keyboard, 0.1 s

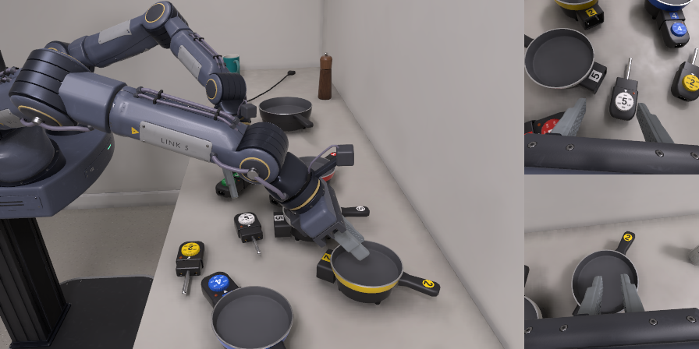R 138 412 517, 66 75 0, 0 0 -100, 24. L -37 432 743, 22 81 -54, -92 0 -39, 70. Camera 1335, -2 47 88, 100 4 0

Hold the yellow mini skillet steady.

R> d4 f1 s11 e1 L> a3 s7 e2
